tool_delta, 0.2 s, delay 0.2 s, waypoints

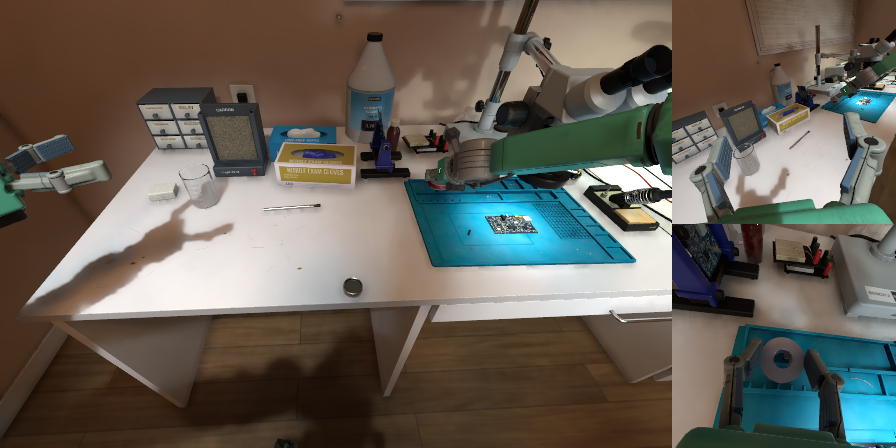R 278 425 619, 4 67 74, 100 1 -6, 51. L -335 195 336, 61 7 79, 79 -6 -60, 116. Base. Camera 489, 0 70 72, 100 0 0

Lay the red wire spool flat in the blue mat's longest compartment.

R512558528487500511484 L500500500500500500500 B500501500
